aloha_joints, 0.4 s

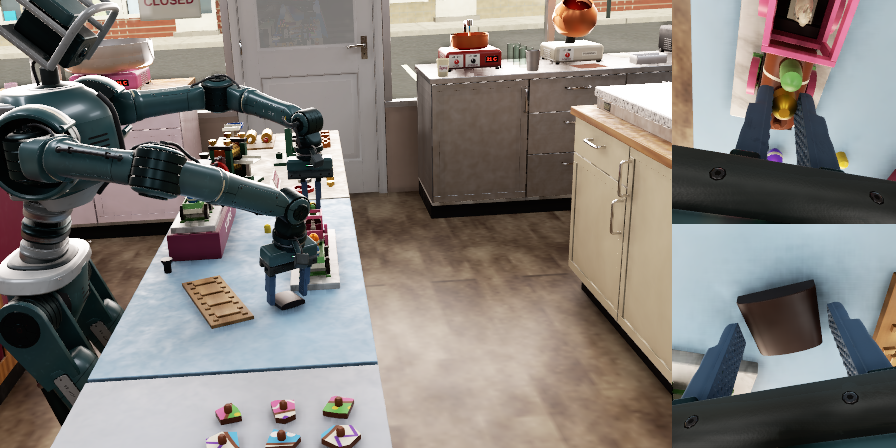R joints 91 34 -117 79 -71 63 97, 505 -180 868, -11 18 -98, -86 -51 0, 66. L joints 93 26 -103 70 -84 80 -47, 565 164 954, 0 1 -100, -100 0 0, 18. Torso joints 430. Base. Camera 591 -1632 1508, 2 95 -32, 100 -3 -5
[1.619, 0.461, -1.801, 1.229, -1.461, 1.397, -0.821, 0.17, 1.580, 0.599, -2.033, 1.378, -1.234, 1.093, 1.687, 0.60, 0.430, 0.000, 0.000, 0.000]

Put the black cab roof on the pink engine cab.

[1.610, 0.460, -1.803, 1.226, -1.466, 1.387, -0.822, 0.14, 1.560, 0.591, -2.039, 1.373, -1.249, 1.068, 1.693, 0.54, 0.430, 0.000, 0.000, 0.000]
